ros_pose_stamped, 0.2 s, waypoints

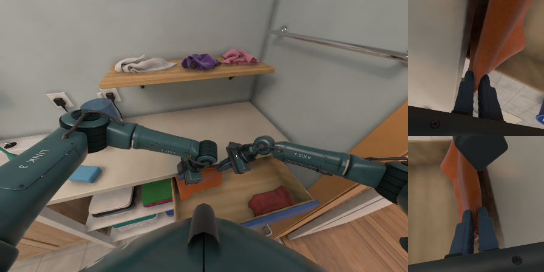R 444 -66 912, 5 68 -73, 93 24 28, 8. L 406 93 912, 14 49 -86, -93 -24 -29, 8. Base. Head 0 43. Camera 112 0 1405, 73 0 -68, 0 -100 0
right_pose: {position: {x: 0.4443, y: -0.0663, z: 0.9116}, orientation: {x: -0.532, y: -0.763, z: -0.315, w: 0.189}}
right_gripper: {position: 0.0075}
left_pose: {position: {x: 0.4058, y: 0.0934, z: 0.9121}, orientation: {x: -0.782, y: 0.564, z: 0.091, w: 0.251}}
left_gripper: {position: 0.0078}
base: {forward: 0.0000, left: 0.0000, turn_left: 0.000}
head: {pan: -0.001, tilt: 0.749}

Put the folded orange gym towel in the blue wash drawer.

right_pose: {position: {x: 0.4392, y: -0.0672, z: 0.9084}, orientation: {x: -0.511, y: -0.770, z: -0.352, w: 0.150}}
right_gripper: {position: 0.0050}
left_pose: {position: {x: 0.4005, y: 0.0912, z: 0.9088}, orientation: {x: -0.783, y: 0.549, z: 0.051, w: 0.289}}
left_gripper: {position: 0.0050}
